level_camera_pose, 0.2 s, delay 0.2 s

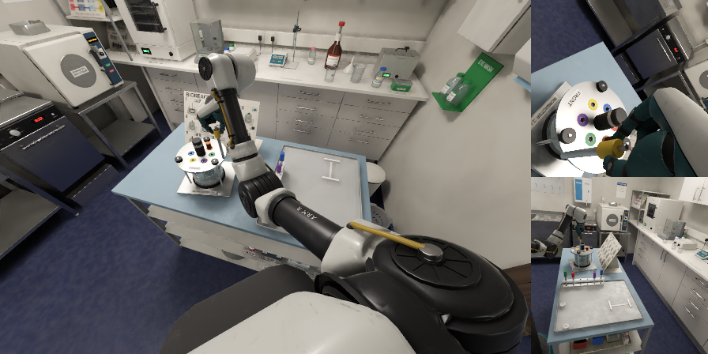R -171 365 514, 2 98 20, -100 1 2, 7, tips 15 31 124, 15 61 125, 7 45 63, -10 43 56, -22 42 51. Base. Head -25 50. Camera 688, 0 77 64, 100 0 0
R457591378502598520400501502007t500500500i500500500m500500500r500500500l500500500 B500500500 E500500

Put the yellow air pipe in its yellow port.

R436589381496598521401500483000t502514496i502487496l501499500 E501500
